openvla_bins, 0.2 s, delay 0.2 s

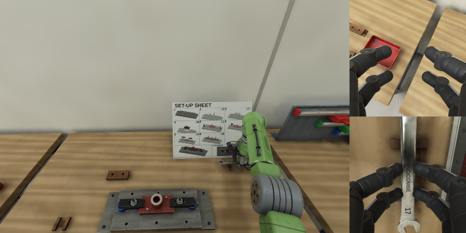R 326 229 788, -1 81 58, -4 -58 81, 11, tips 19 -12 145, 18 14 146, -18 13 146, -18 -14 146. L -682 115 409, -31 21 93, 90 -25 36, 40, tips 19 28 146, 18 -28 147, -18 -28 147, -18 28 147. Base. Camera 682, 0 -81 -58

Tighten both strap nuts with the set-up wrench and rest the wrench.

128 128 128 128 128 128 0 128 128 128 128 128 128 128 128 128 128 128 128 128 128 128 128 128 128 80 128 128 128 128 128 128 128 128 128 128 128 128 128 128 128
